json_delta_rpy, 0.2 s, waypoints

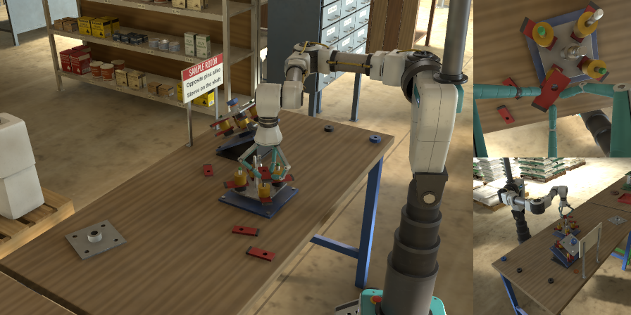R 486 23 107, -2 1 -100, -92 -39 2, 33, tips 0 -29 166, 17 12 166, -16 10 166. Base. Camera 317 1476 988, 16 -86 -48, -98 -18 -1

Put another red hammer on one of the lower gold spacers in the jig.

{"arm": {"position": {"x": -0.6, "y": -2.3, "z": -9.5}, "rotation": {"roll": 2.8, "pitch": 1.9, "yaw": 2.4}, "grip": 0.10, "thumb": {"thumb_x": 0.0, "thumb_y": 16.0, "thumb_z": -6.8}, "index": {"index_x": -6.0, "index_y": -14.8, "index_z": -7.0}, "middle": {"middle_x": 0.2, "middle_y": -8.9, "middle_z": -2.1}}, "base": {"forward": 0.0, "left": 0.1, "turn_left": 0.0}}
